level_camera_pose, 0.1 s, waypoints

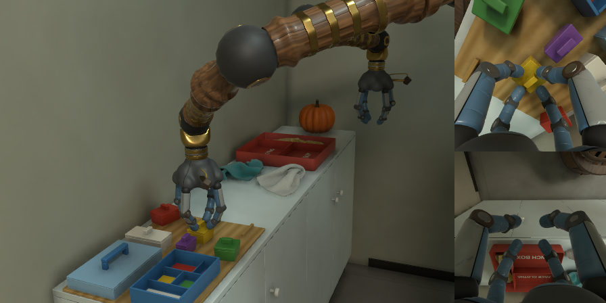R 528 444 1806, 0 100 0, -94 0 -33, 51, tips 0 -35 179, 35 0 179, 0 35 179, -35 0 179. L -95 567 1229, 0 100 0, -49 0 -87, 36, tips 0 28 178, 29 1 179, 0 -28 179, -28 0 179. Base. Camera 1391, -1 29 96, 100 4 0
R632611702500600500406500467051t500500500i500500500m500500500r500500500 L476642557500600500451500413036t500500500i500500500m500500500r500500500 B500500500

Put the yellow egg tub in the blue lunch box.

Rm500501500 L476642557500600500450500414041t500502500i501499500m500498499r498499499 B500501500
